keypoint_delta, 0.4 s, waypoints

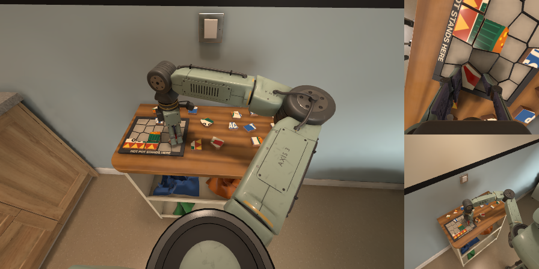R -109 456 402, 0 100 0, -35 0 94, 45. Base. Camera 1341, 0 75 66, 100 0 0

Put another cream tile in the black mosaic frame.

R508479500502501496499501504
